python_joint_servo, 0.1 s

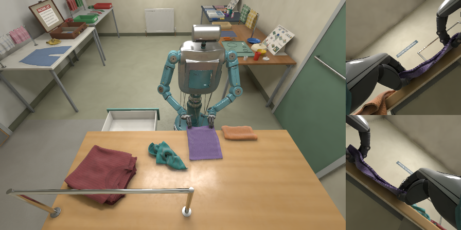R joints 19 22 -52 80 -112 -50 136, 543 -111 810, 93 16 -34, 33 6 94, 3, tips 15 38 123, 20 55 125, 4 57 125. L joints 38 20 -84 76 -87 -69 128, 544 54 809, 93 -17 -34, -34 6 -94, 3, tips 15 -38 123, 20 -56 125, 4 -56 124. Torso joints 278. Base. Camera 1354 -244 1793, -70 0 -72, 0 100 -1
right.servo_j([0.327, 0.385, -0.910, 1.400, -1.962, -0.871, 2.374])
right.gripper.move(0.003)
right.move_thumb(0.015, 0.038, 0.123)
right.move_index(0.020, 0.055, 0.125)
right.move_middle(0.004, 0.057, 0.125)
left.servo_j([0.656, 0.356, -1.461, 1.322, -1.525, -1.209, 2.229])
left.gripper.move(0.003)
left.move_thumb(0.015, -0.038, 0.123)
left.move_index(0.020, -0.056, 0.125)
left.move_middle(0.004, -0.056, 0.124)
torso.move(0.278)
base.move(0.000, 0.000, 0.000)

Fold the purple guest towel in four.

right.servo_j([0.324, 0.387, -0.904, 1.413, -1.952, -0.860, 2.362])
right.gripper.move(0.000)
right.move_thumb(0.017, 0.054, 0.117)
right.move_index(0.021, 0.045, 0.121)
right.move_middle(0.004, 0.052, 0.123)
left.servo_j([0.656, 0.359, -1.455, 1.338, -1.515, -1.205, 2.212])
left.gripper.move(0.000)
left.move_thumb(0.017, -0.054, 0.117)
left.move_index(0.020, -0.045, 0.121)
left.move_middle(0.005, -0.052, 0.122)
